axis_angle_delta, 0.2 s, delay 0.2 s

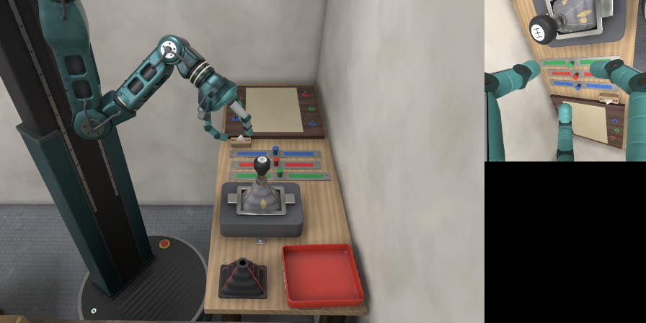R 345 198 283, 34 25 -91, -94 18 -30, 65, tips 0 -41 153, 35 20 153, -35 20 153. Base. Camera 829 -428 883, -45 59 -67, 81 59 -1

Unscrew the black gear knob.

position: -0.1 0.0 0.0; rotation: -0.06 -1.00 -0.08 0.1; gripper: 6.5; thumb: 0.0 0.0 0.0; index: 0.0 0.0 0.0; middle: 0.0 0.0 0.0
base: 5.2 0.0 -0.8
